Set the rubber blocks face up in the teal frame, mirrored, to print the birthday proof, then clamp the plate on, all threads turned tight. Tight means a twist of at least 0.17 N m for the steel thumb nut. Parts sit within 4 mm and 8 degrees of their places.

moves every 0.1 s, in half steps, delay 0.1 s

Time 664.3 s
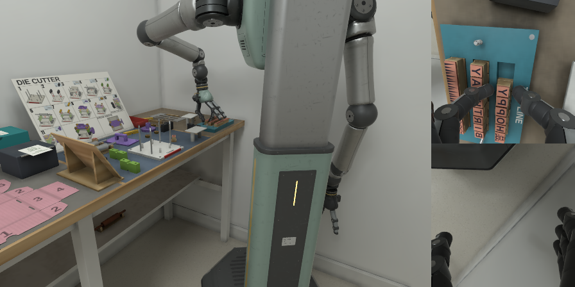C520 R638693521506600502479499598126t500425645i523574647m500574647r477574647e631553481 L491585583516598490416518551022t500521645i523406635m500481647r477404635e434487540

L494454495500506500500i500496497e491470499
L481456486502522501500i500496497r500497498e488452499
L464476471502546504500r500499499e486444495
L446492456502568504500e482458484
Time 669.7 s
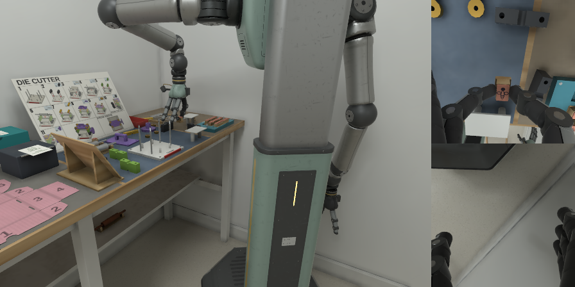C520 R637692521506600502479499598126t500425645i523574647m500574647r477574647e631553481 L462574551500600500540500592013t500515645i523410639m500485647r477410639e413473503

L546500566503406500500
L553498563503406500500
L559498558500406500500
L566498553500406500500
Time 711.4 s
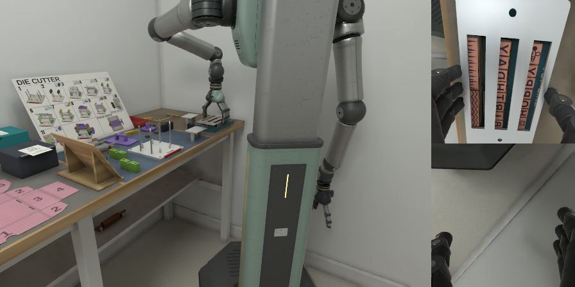C520 R634693532506600502479499598126t500425645i523574647m500574647r477574647e627553493 L502585585499600500413500550099t500561645i523444647m500444647r477444647e440483562

Lt500485500i500508500m500508500r500507500
Lr500508500
Lt500486501
Lm500508501
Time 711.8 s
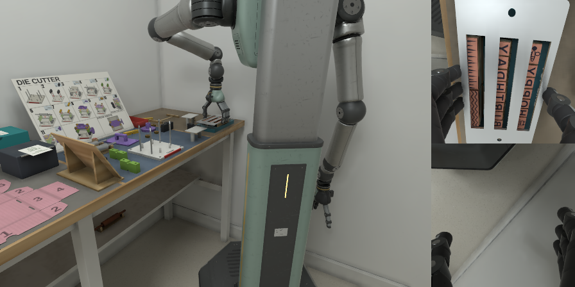C520 R634693532506600502479499598126t500425645i523574647m500574647r477574647e627553493 L502585585499600500413500550097t500559645i523444647m500444646r477444647e440483562

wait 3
L501498498
L501496498
L501494498
L505492496
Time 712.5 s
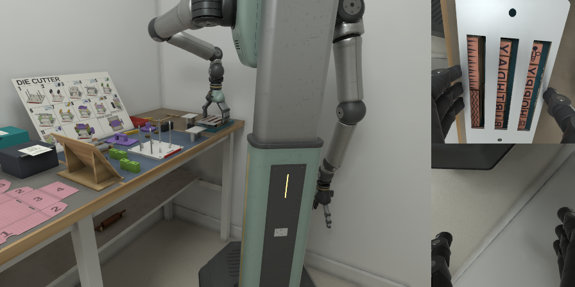C520 R634693532506600502479499598126t500425645i523574647m500574647r477574647e627553493 L502585585499600500413500550097t500560645i523445646m500445647r477445646e440483562

L508492493
L508494493
hold
hold
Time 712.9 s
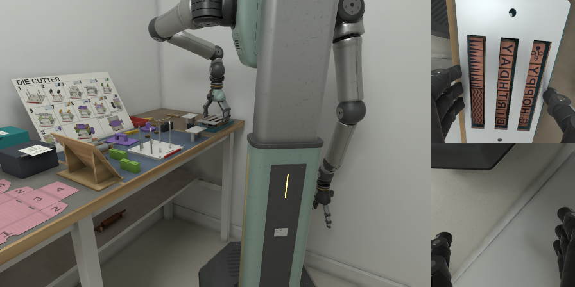C520 R634693532506600502479499598126t500425645i523574647m500574647r477574647e627553493 L503584584499600500413500549097t500560645i523445646m500445647r477445646e441482562

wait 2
L500502497500498500500
L500504497
L500508497
L501508498
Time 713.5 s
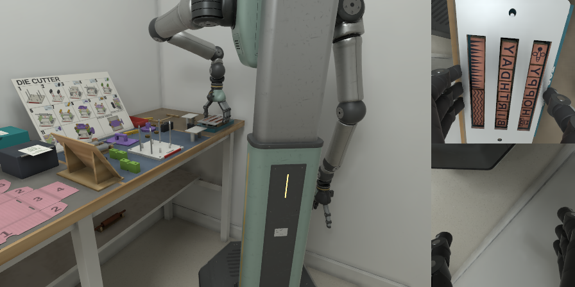C520 R634693532506600502479499598126t500425645i523574647m500574647r477574647e627553493 L503585584499600499413500549097t500560645i523445646m500445647r477445646e441483562

L501510498
L500508497
L500504497
hold
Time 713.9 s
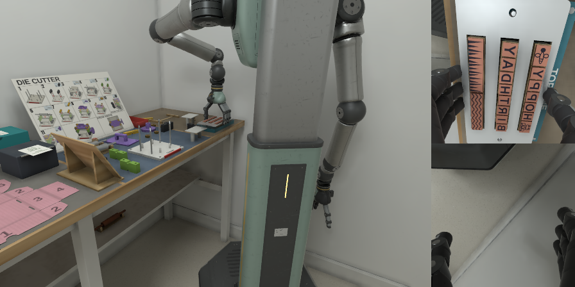C520 R634693532506600502479499598126t500425645i523574647m500574647r477574647e627553493 L503587584499600499413500549097t500560645i523445646m500445647r477445646e441484562

hold
Lt500486501i500506501m500506501r500506501
Lt500494500i500503500m500503500r500503500
Lt500501500i500499500m500499500r500499500
hold
Lt500501500i500499500m500499500r500499500
Li500499500m500499500r500499500
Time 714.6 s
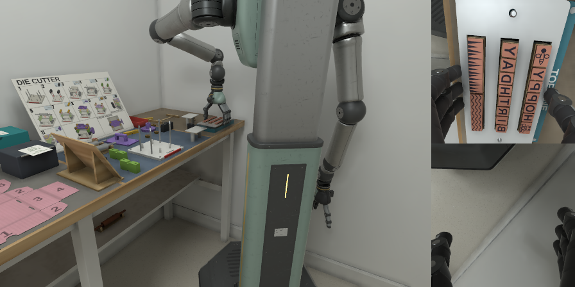C520 R634693532506600502479499598126t500425645i523574647m500574647r477574647e627553493 L503587584499600499413500549100t500561645i523444646m500443647r477443646e441484562

Lt500502500i500496500m500497500r500497500
Lt500504500i500494500m500494500r500494500
Lt500503500
hold
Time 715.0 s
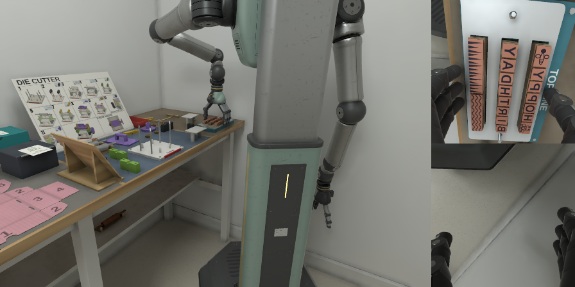C520 R634693532506600502479499598126t500425645i523574647m500574647r477574647e627553493 L503587584499600499413500549104t500563645i523441646m500441647r477441647e441484562

hold
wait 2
L500494497
L500488497
L500478500e499480504
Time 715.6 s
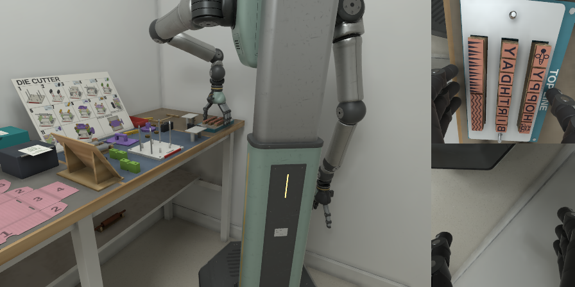C520 R634693532506600502479499598126t500425645i523574647m500574647r477574647e627553493 L503587584499600499413500549109t500564645i523438646m500438647r477438647e441484562

L500468500
L501468498
L501476498e502480504
L501486498e504482505
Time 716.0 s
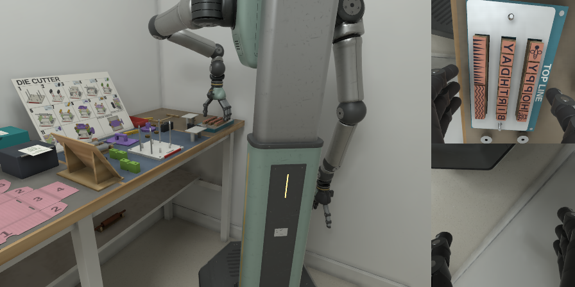C520 R634693532506600502479499598126t500425645i523574647m500574647r477574647e627553492 L503581584499600500413500549109t500564645i523438646m500438647r477438647e441480563

hold
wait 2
Li500499500r500499500
Lt500502500i500492499m500497500r500492499
Lt500506501i500477494m500493501r500481495
